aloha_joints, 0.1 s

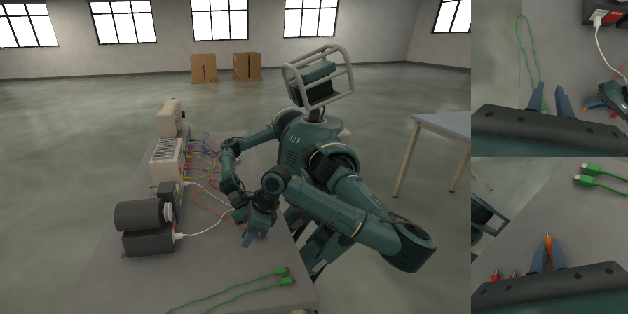R joints 75 -6 -90 81 -73 67 -60, 279 205 16, -47 39 -79, 64 77 0, 12. L joints 117 96 -96 131 -89 87 26, 355 371 159, 37 -6 -93, -17 -99 -1, 23. Torso joints 344. Base. Camera 426 879 672, -9 -89 -45, -99 11 -3
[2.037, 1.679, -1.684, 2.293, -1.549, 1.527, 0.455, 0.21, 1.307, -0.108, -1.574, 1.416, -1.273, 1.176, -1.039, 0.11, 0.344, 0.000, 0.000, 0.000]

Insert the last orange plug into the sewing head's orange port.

[2.037, 1.678, -1.684, 2.294, -1.549, 1.527, 0.456, 0.21, 1.338, -0.077, -1.552, 1.466, -1.260, 1.185, -1.000, 0.00, 0.345, 0.000, 0.000, 0.000]
